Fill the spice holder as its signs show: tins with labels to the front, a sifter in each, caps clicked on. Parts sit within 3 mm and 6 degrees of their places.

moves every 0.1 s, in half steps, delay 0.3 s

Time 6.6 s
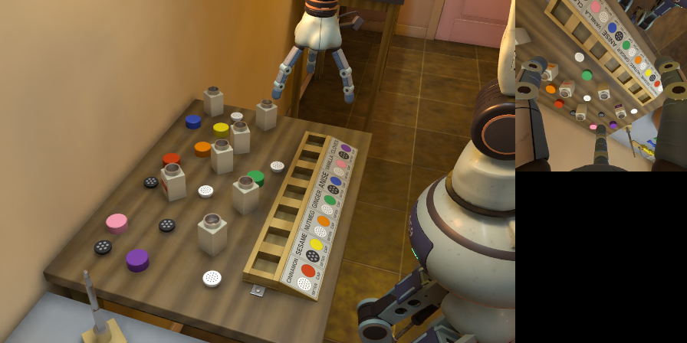C538 R529614466500600500494500400142t500418647i571541647m429541647e602517432

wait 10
B505501500
B518503500
B531505500
B537506500
B531505500
B516503500
hold
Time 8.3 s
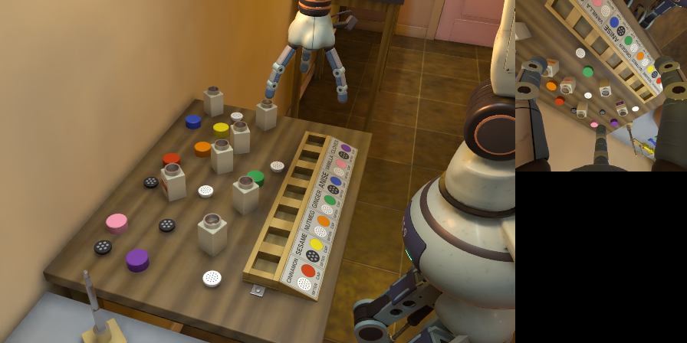C538 R521614465499600500494500400142t500418647i571541647m429541647e591517430

hold
hold
hold
hold
hold
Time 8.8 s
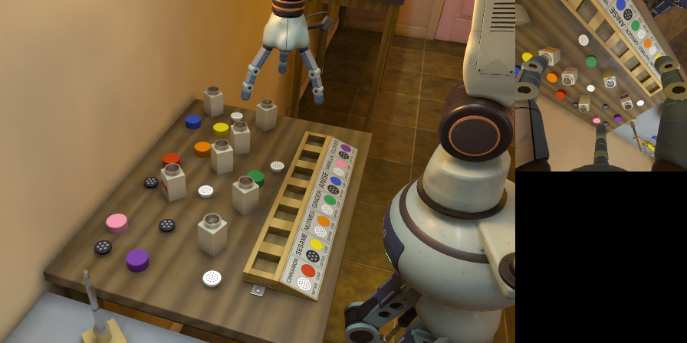C538 R515614465499600500494500400142t500418647i571541647m429541647e587517430

hold
R497504505t500511500i491495500m509495500
R494512510t500512500i490494500m510494500
R489524521t500510499i491495499m509495499
R484534530t500507499i491495499m509495499
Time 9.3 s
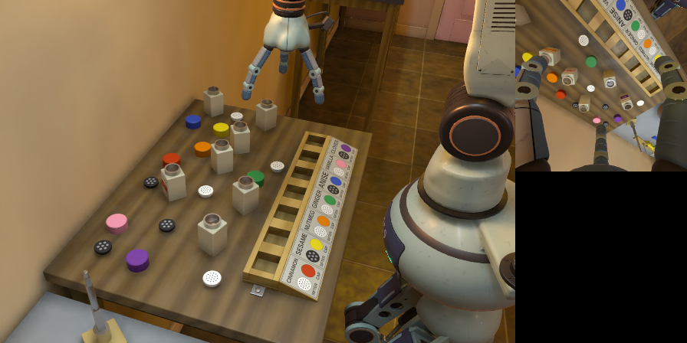C538 R515614465499600500494500400142t500419647i570541647m430541647e586517430

R477544540t500506500i490494500m510494500
R475552548t500506500i489494500m511494500
R474556550500498500500t500506500i489494500m511494500
R473558551t500507500i490494500m510494500
R473556551502496501500t500508500i490494500m510494500
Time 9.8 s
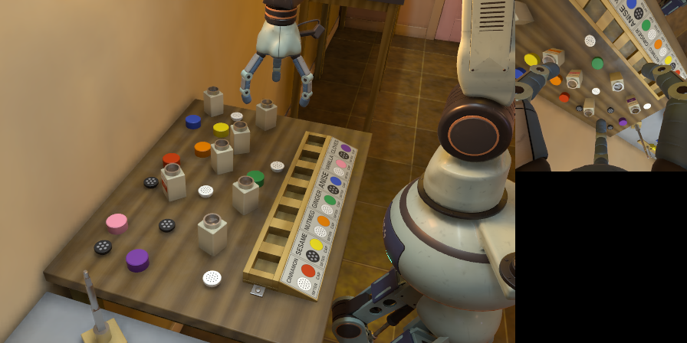C538 R511622471500600500494500400112t500434646i555532646m445532646e578518434

R473556551t500508500i491495500m509495500
R473556551502498501500t500509500i496498500m504498500
R473556551502496501500t500509500i497498500m503498500
R474556550t500510500
R475556548500498500500t500505499i490494498m510494498
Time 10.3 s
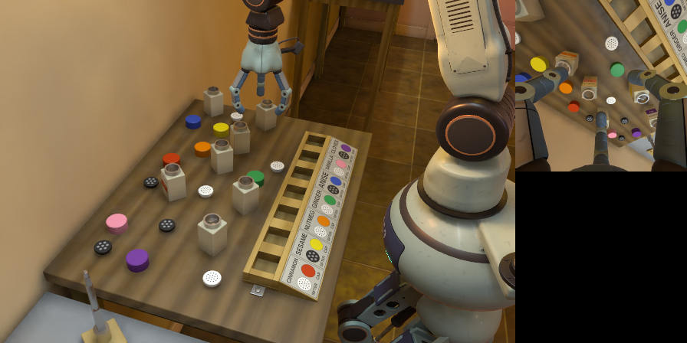C538 R504637485500600500496500400081t500445646i540523647m460523647e563525445

R478548543500498500500t500504500i499500500m501500500
R481540535t500508499i491495498m509495498
R488528523501498503500t500501501i504502501m496502501
R494516513
R499506506
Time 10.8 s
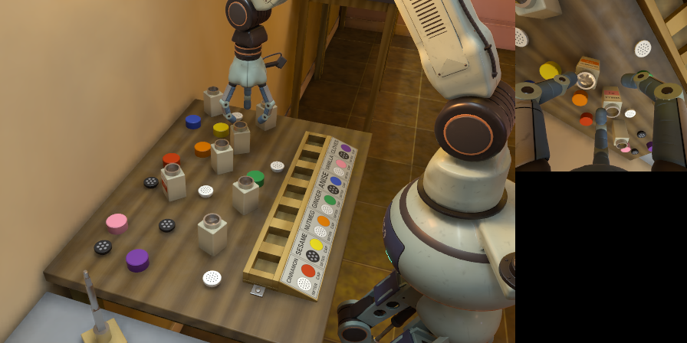C538 R496653499500600499499499400063t500458646i533519646m467519646e549536458

Rt500499500
hold
hold
R497514501t500505500i495498500m505498500
R496528502501498498500
R496534502t500505500i495497500m505497500
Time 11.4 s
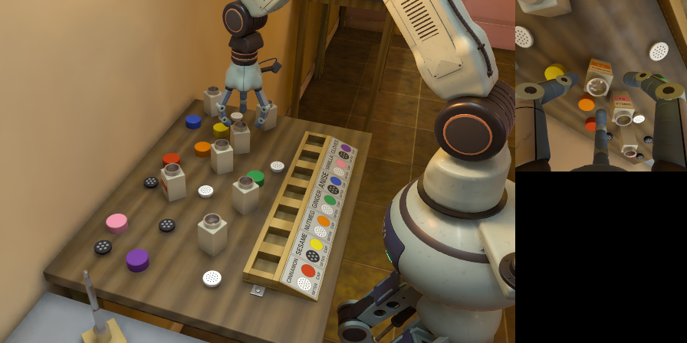C538 R495656502499600500499500400067t500458647i536521647m464521647e548538460

R497532501t500506500i496497500m504497500
R500524500t500506500i496497500m504497500
R500514500t500506500i495497500m505497500
R500508500t500506500i495497500m505497500
Rt500503500i498499500m502499500
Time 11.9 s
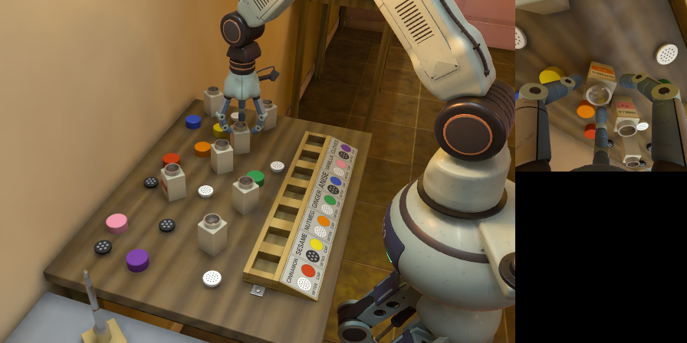C538 R494662502500600500500500400055t500464647i531518647m469518647e544541462

Rt500506498i492495497m508495497
Rt500513495i483490493m516491493
Rt500518492i477487489m523487489
Rt500517493m522488490
hold
hold
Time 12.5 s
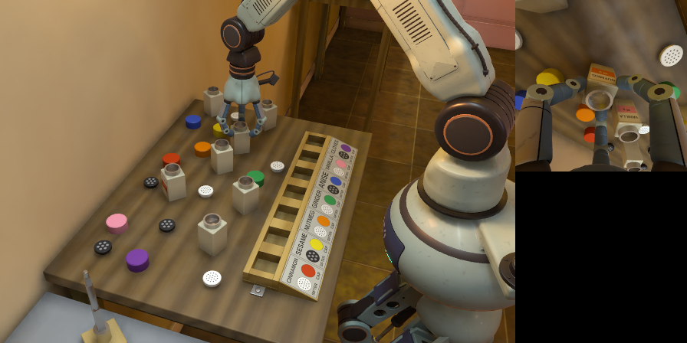C538 R494664502500600500500500400044t500472646i527516646m474515646e543542463

R504490493
R508480479
R517474454
R525470429500502500500
R532472410500506500500
R538478401500512500500
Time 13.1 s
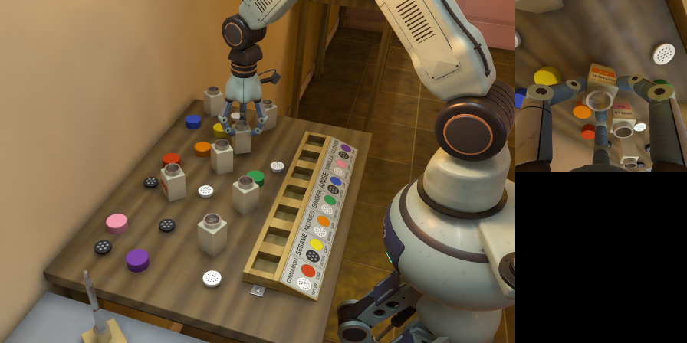C538 R495662499500600500500500400043t500472646i526516646m474515646e545540461

R539482399500520500500
R536484400498526499500
R537488398498530499500
R537490398498532499500
R537492398497534501500
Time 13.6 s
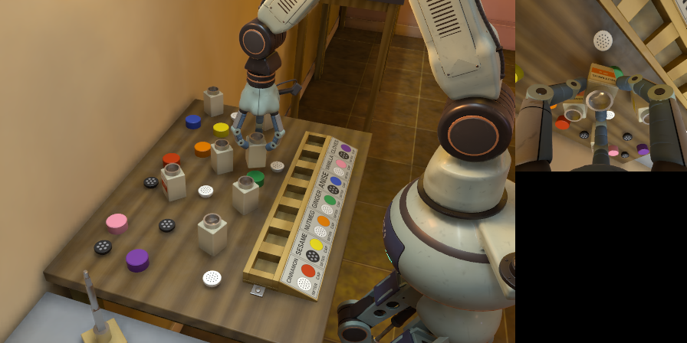C538 R505655474499600501488501401043t500472646i526516646m474515646e555529447

R536494400497534501500
R536496404498532499500
R530500413498530499500
R523502437498522499500
R515504460498514499500i478486490m522489491
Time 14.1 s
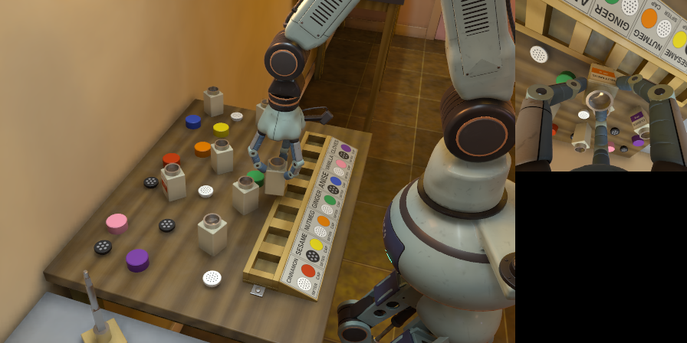C538 R515653447499600501459500409043t500472646i526516646m474515646e566522435

R504502482
R500500496
hold
R500500500
hold
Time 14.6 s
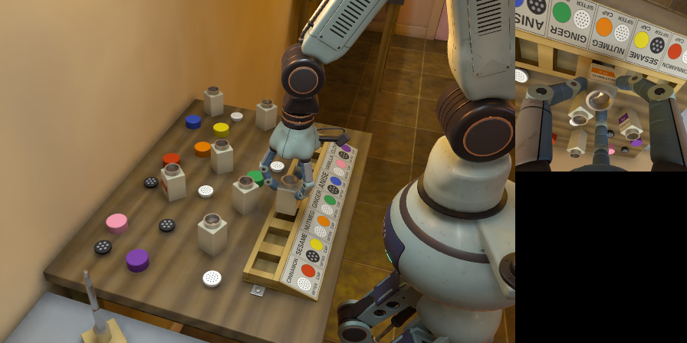C538 R519654434500600500446500416043t500472646i527515646m474515646e570520431

R498508499497502501500
R498516499496504500500
R498520499
R500522500
R500524500
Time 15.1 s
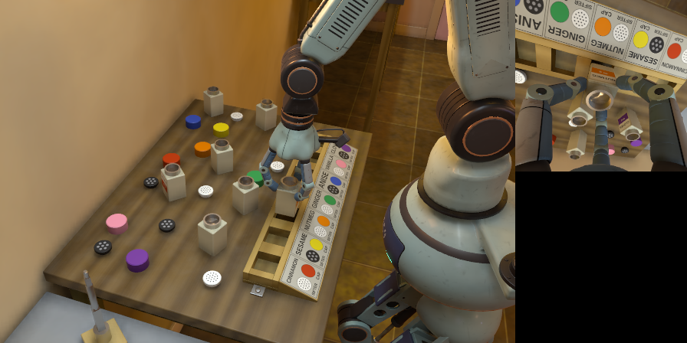C538 R519655434500600499445499416043t500472646i527515646m474515646e568521431

R500524500
R500518500
R500514500
R500508500
R500504500
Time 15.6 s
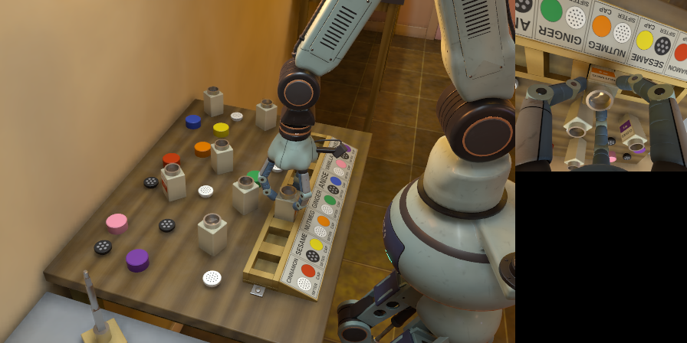C538 R519661434500600498445498417043t500472646i527515646m474515646e563523431

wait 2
Rt500512496i483490493m516492494
R500500500t500504499i494497498m506497498
Rt500499500i501500500m499500500
R500498500t500497500i502501500m497501500
R500486500t500495500i504502500m496502500
R496472500t500487500i510506500m490506500
R483456494500494500500t500489500i508505500m492505500
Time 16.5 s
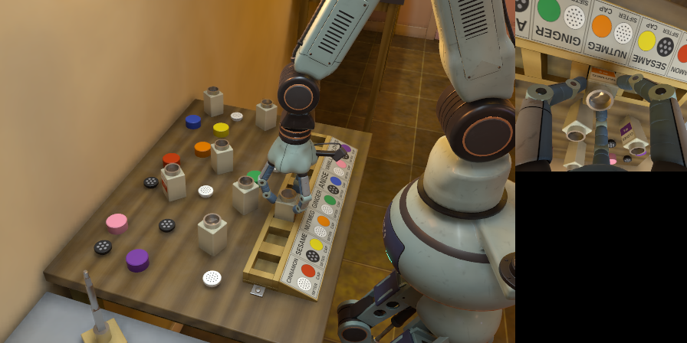C538 R519662434500600498445498417046t500471646i528516646m473516646e561524431

R466448486500486500500t500494500i504503500
R439458474502474501500m498501500
R414476464502460501500
R401498458500452500500
R398512456500450500500
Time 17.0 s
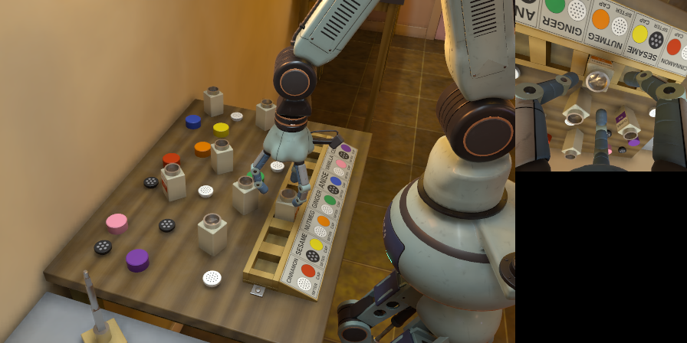C538 R515654433500600498449498414068t500458646i537521647m464521646e567521431

R405524460502450501500
R416530465501454503500
R437524473499462502500
R460512485499474502500
R481504493
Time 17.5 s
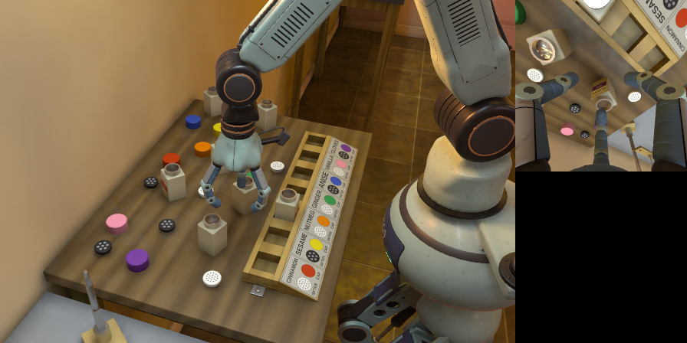C538 R488654421500600500494500400068t500458646i537521647m464521646e548531426

R495502497
hold
R500500500500500500500
hold
R500502500t500505500i496497500m504497500
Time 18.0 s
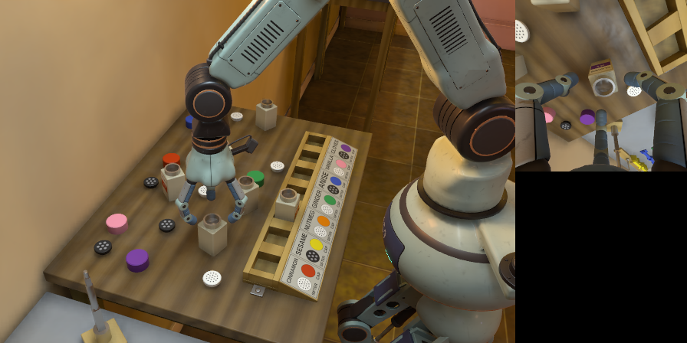C538 R481657418500600500509500400068t500458646i537521647m464521646e544534425

R502514501
R502526501t500505500i496497500
R500530500t500505500i496498500m504498500
R500528500t500505500i495498500m504498500
R500522500t500505500i495498500m504498500
R502516501t500505500i496497500m504498500
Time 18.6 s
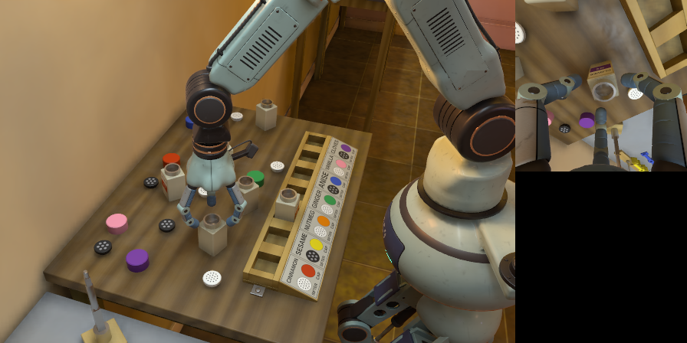C538 R481661418500600500509500400057t500464647i532518647m468518646e541536425

R500508500t500505500i496497500m504498500
Rt500501500i499499500m501500500
Rt500506498i491495497m508495497
Rt500513495i483490493m516490493
Rt500517493i478487489m522487490
Ri479487490m521488491
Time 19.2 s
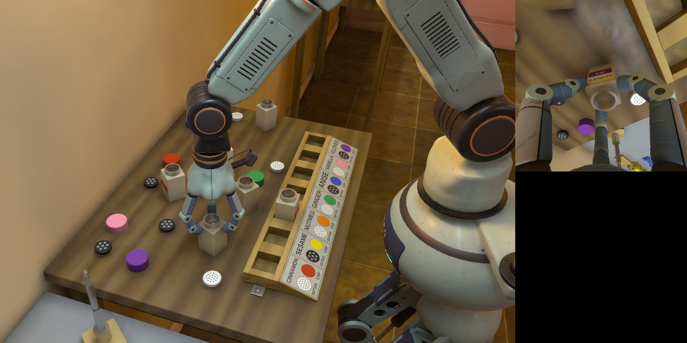C538 R481664418500600500509500400045t500471646i526516646m473516646e539537424

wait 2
R502488501
R504472505
R513450517
R522432533
R533428549
R545432563
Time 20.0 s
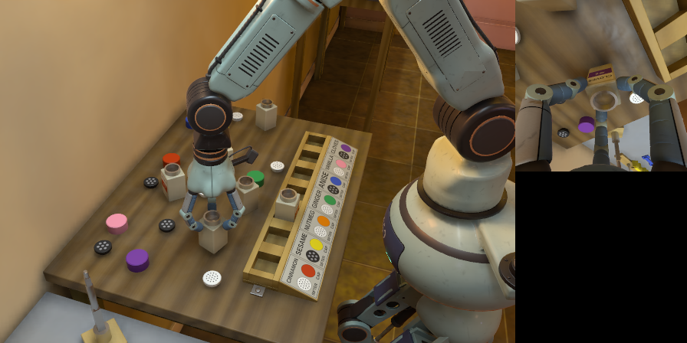C538 R481660419500600500509500400044t500471646i526515646m474516646e543534426

R552446572500500500500m519487492
R558460578500502500500
R560478582501508498500
R561490585501518498500
R562502586501530498500
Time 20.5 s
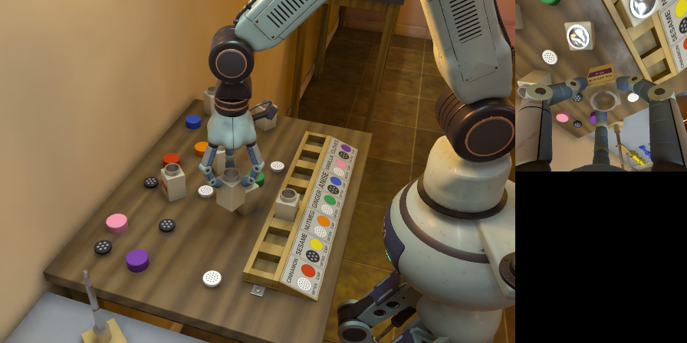C538 R492643434499600499509499400044t500471646i526515646m473516646e561524432

R564510587501540498500
R561516585501546498500
R561520585501552498500
R559524583503552499500
R562526586503552499500
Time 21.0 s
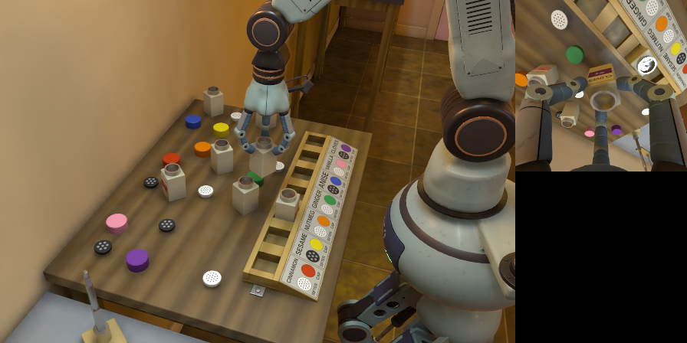C538 R509643457499600499484499401044t500471646i526515646m473515646e570521436

R561526585501552498500
R561524585501552498500
R560522586501552498500
R562520586501552498500
R557516580503546499500
